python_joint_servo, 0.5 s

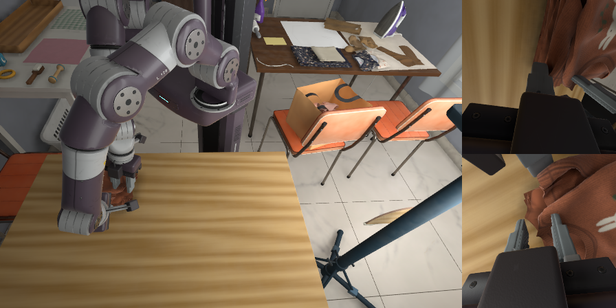R joints -50 29 63 59 -28 21 41, 369 124 866, 24 2 -97, 56 -82 12, 35. L joints 10 48 43 62 35 51 -77, 442 157 856, -20 -49 -85, -58 -65 50, 0. Torso joints 782. Base. Camera 433 601 1528, -48 -41 -78, -72 69 8
right.servo_j([-0.881, 0.509, 1.102, 1.022, -0.497, 0.371, 0.722])
right.gripper.move(0.035)
left.servo_j([0.175, 0.843, 0.745, 1.081, 0.611, 0.884, -1.348])
left.gripper.move(0.000)
torso.move(0.782)
base.move(0.000, 0.000, 0.000)

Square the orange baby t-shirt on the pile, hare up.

right.servo_j([-0.912, 0.520, 1.159, 0.942, -0.631, 0.422, 0.875])
right.gripper.move(0.025)
